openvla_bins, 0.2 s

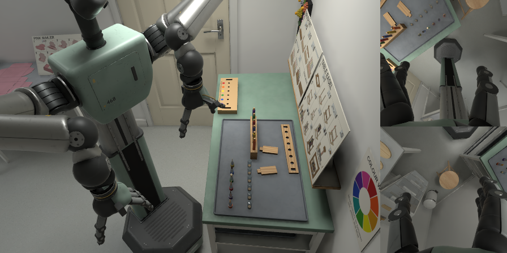R -181 253 762, 12 70 70, 71 -55 43, 126, tips 0 -75 145, 23 74 147, 0 74 147, -23 74 147. L 28 -18 964, 12 70 70, -71 56 -43, 126, tips 0 76 145, 23 -103 129, 0 -74 147, -23 -103 129. Base. Camera 1114, -12 -70 -70

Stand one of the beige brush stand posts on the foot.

128 128 128 128 128 128 255 128 128 128 128 128 128 128 128 128 128 128 128 130 130 130 127 123 123 255 128 125 128 128 128 128 128 131 128 128 128 128 128 128 128
